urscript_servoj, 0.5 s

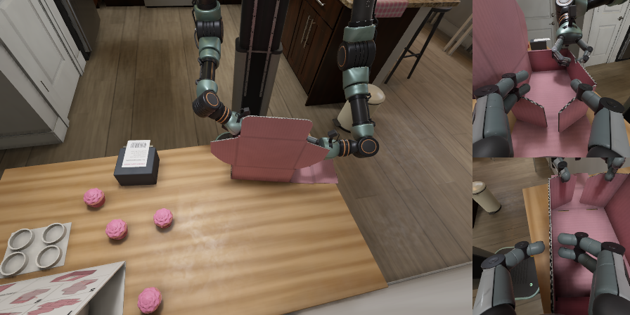R joints -13 -5 92 48 -81 -8, 334 -20 845, 3 79 -61, 100 -4 0, 18, tips 0 -18 129, 12 17 130, -12 17 131. L joints 13 10 46 87 -95 -38, 411 105 875, -7 -98 -17, -99 9 -11, 65, tips 0 40 146, 12 -43 147, -12 -42 147. Torso joints 851. Base. Camera 913 -143 1506, -59 6 -81, 1 100 6
servoj([-0.2344, -0.0952, 1.5975, 0.8295, -1.4191, -0.1443]) # right
rq_move(219) # right
set_thumb([0.000, -0.018, 0.129]) # right
set_index([0.012, 0.017, 0.130]) # right
set_middle([-0.012, 0.017, 0.131]) # right
servoj([0.2346, 0.1746, 0.7952, 1.5140, -1.6628, -0.6686]) # left
rq_move(123) # left
set_thumb([0.000, 0.040, 0.146]) # left
set_index([0.012, -0.043, 0.147]) # left
set_middle([-0.012, -0.042, 0.147]) # left
set_torso([0.851])
set_base([0.000, 0.000, 0.0000])

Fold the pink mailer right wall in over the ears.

servoj([-0.2329, -0.0957, 1.5978, 0.8280, -1.4206, -0.1421]) # right
rq_move(246) # right
set_thumb([0.000, -0.012, 0.129]) # right
set_index([0.012, 0.008, 0.131]) # right
set_middle([-0.012, 0.008, 0.131]) # right
servoj([0.2250, 0.1754, 0.8024, 1.5145, -1.6608, -0.6585]) # left
rq_move(113) # left
set_thumb([0.000, 0.044, 0.146]) # left
set_index([0.012, -0.044, 0.147]) # left
set_middle([-0.012, -0.044, 0.147]) # left
set_base([0.000, 0.000, 0.0003])
